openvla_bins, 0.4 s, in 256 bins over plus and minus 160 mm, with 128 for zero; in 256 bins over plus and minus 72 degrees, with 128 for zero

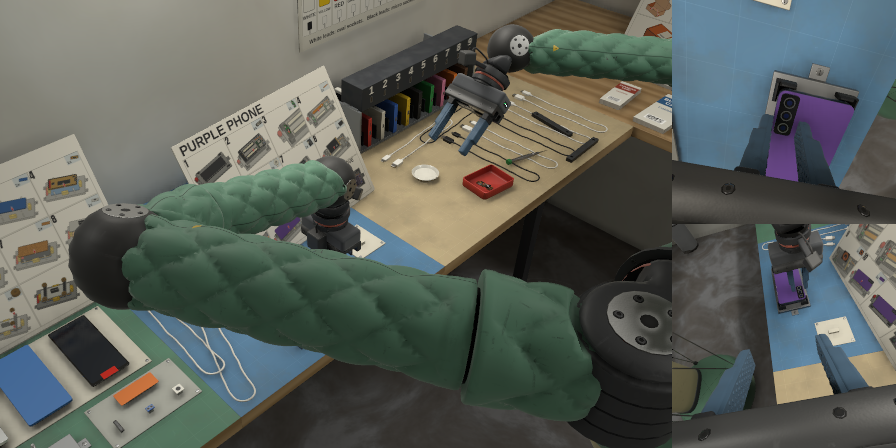R 215 -157 1366, -55 83 0, -69 -46 56, 62. L -10 88 1376, 0 77 64, 70 46 -55, 23. Base. Camera 994, 0 -77 -64

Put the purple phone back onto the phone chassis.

128 128 128 128 128 128 144 123 138 116 129 128 128 1 128 128 128
